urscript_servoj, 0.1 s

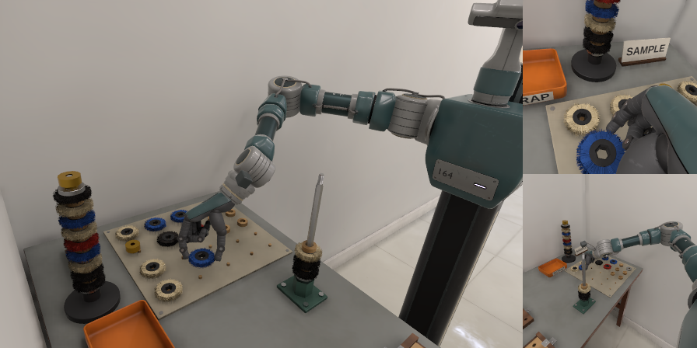R joints 94 61 -111 101 -135 51 -70, 632 -269 65, 27 32 -91, 77 -64 0, 36, tips 15 9 125, 15 76 125, 6 44 72, -10 40 64, -21 39 57. Torso joints 595. Base. Camera 922 235 535, -60 -68 -43, -77 64 8
servoj([1.6393, 1.0633, -1.9344, 1.7633, -2.3563, 0.8866, -1.2183])
rq_move(159)
set_thumb([0.015, 0.009, 0.125])
set_index([0.015, 0.076, 0.125])
set_middle([0.006, 0.044, 0.072])
set_ring([-0.010, 0.040, 0.064])
set_little([-0.021, 0.039, 0.057])
set_torso([0.595])
set_base([0.000, 0.000, 0.0000])

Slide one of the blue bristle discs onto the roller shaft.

servoj([1.7743, 1.0817, -1.9472, 1.8182, -2.2419, 0.9639, -1.2825])
rq_move(200)
set_thumb([0.015, 0.019, 0.124])
set_index([0.015, 0.068, 0.124])
set_middle([0.006, 0.044, 0.069])
set_ring([-0.010, 0.040, 0.061])
set_little([-0.020, 0.040, 0.055])
set_torso([0.592])
set_base([0.000, 0.000, -0.0001])
